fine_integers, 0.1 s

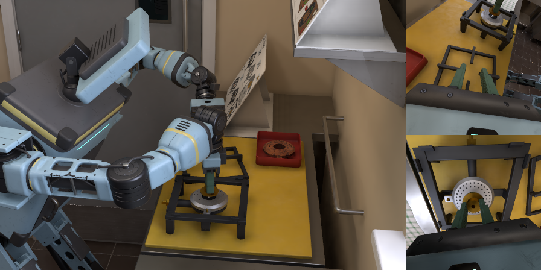R 493 72 113, 0 1 -100, -45 89 1, 27. L 384 362 118, 40 -67 -62, -86 -52 1, 34. Base. Camera 1033 -1342 1057, -33 83 -46, 93 37 1
49338,7230,11321,-7332,30492,163,2722,38399,36158,11833,21747,-12235,10401,3383,0,0,0

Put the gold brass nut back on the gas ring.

49338,7229,10721,-7333,30495,176,0,38400,36161,11835,21747,-12235,10403,3383,3,-3,-1
